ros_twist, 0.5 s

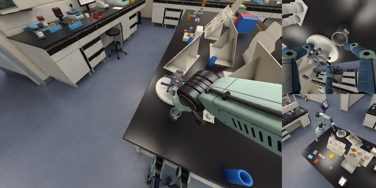R 351 153 154, 46 -5 -89, -25 95 -19, 88, tips 0 -52 147, 45 26 147, -45 26 147. Base. Head 23 53. Camera 55 239 549, 55 23 -80, 39 -92 0

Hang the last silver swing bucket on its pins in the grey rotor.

twist: {linear: {x: -0.038, y: -0.004, z: -0.003}, angular: {x: -0.08, y: -0.02, z: 0.08}}
gripper: {position: 0.089}
thumb: {thumb_x: 0.000, thumb_y: 0.000, thumb_z: 0.000}
index: {index_x: 0.000, index_y: 0.000, index_z: 0.000}
middle: {middle_x: 0.000, middle_y: 0.000, middle_z: 0.000}
cmd_vel: {linear: {x: 0.000, y: 0.000}, angular: {z: 0.000}}
head: {pan: 0.00, tilt: 0.00}
